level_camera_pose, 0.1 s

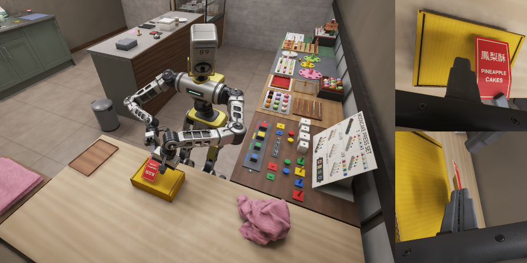R -219 777 628, 16 29 -94, -14 -94 -31, 0. L -161 764 534, -27 96 -3, -89 -24 40, 0. Base. Camera 1780, 0 69 72, 100 0 0
R445694407516529406486406469000 L460691384473596497411476540000 B500500500

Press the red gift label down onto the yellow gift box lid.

R446701408516529406486406469000 L453697384473596497412476540000
